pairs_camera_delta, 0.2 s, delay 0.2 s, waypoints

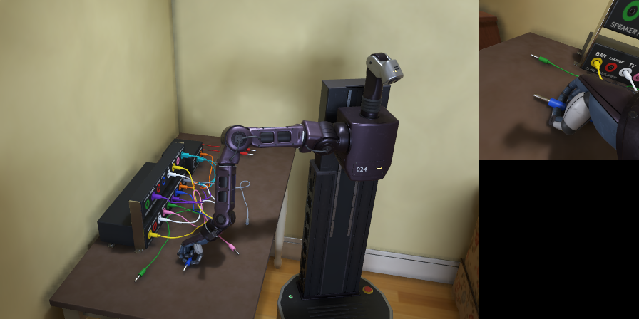R -171 350 1533, -15 99 8, -95 -16 28, 4, tips 14 26 90, 15 49 91, 6 36 58, -8 34 52, -17 33 47. Base. Camera 1054, 1 -88 -48

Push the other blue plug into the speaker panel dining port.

position x=+0 y=-22 z=-12 rotation rx=+0.1 ry=+0.1 rz=+0.1 grip=-4 thumb thumb_x=+1 thumb_y=+4 thumb_z=-1 index index_x=+1 index_y=-5 index_z=-2 middle middle_x=+0 middle_y=+0 middle_z=-3 ring ring_x=+0 ring_y=+0 ring_z=-2 little little_x=+0 little_y=+0 little_z=-1 | base forward=+0 left=+0 turn_left=+0.0
